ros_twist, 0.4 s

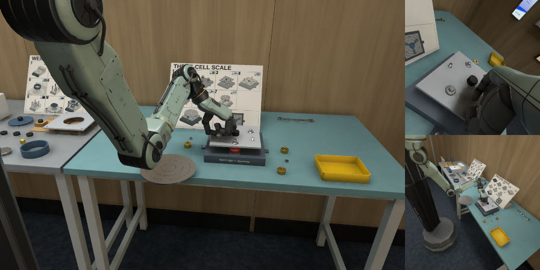R 589 278 918, 0 0 -100, 79 -61 0, 5, tips 22 39 128, 24 74 130, 8 52 89, -13 48 80. Base. Camera 19 -536 1405, 47 77 -44, 86 -52 0

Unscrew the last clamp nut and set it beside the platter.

twist: {linear: {x: -0.019, y: -0.048, z: 0.001}, angular: {x: 0.00, y: 0.00, z: 0.00}}
gripper: {position: 0.005}
thumb: {thumb_x: 0.000, thumb_y: 0.000, thumb_z: 0.000}
index: {index_x: 0.000, index_y: 0.000, index_z: 0.000}
middle: {middle_x: 0.000, middle_y: 0.000, middle_z: 0.000}
ring: {ring_x: 0.000, ring_y: 0.000, ring_z: 0.000}
cmd_vel: {linear: {x: 0.000, y: 0.000}, angular: {z: 0.003}}
